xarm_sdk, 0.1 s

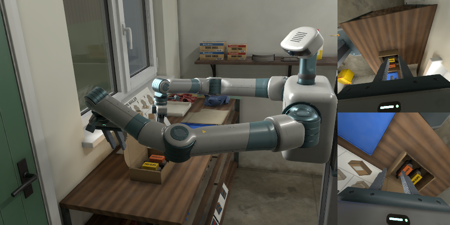R 715 -78 137, 6 10 -99, -46 89 6, 52. L 763 272 245, -1 -43 -90, 100 -2 0, 35. Base. Camera 167 1353 821, 31 -89 -34, -95 -31 -6
right.set_servo_cartesian([715.5, -78.2, 137.3, 176.7, 5.6, -153.1])
right.set_gripper_position(347)
left.set_servo_cartesian([763.5, 271.7, 245.0, -179.9, 25.2, 88.8])
left.set_gripper_position(231)
base.move(0.0, 0.0, 0.0)

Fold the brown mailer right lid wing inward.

right.set_servo_cartesian([717.4, -109.6, 151.2, 176.2, 8.0, -141.1])
left.set_servo_cartesian([763.5, 271.6, 245.0, -179.9, 25.2, 88.8])
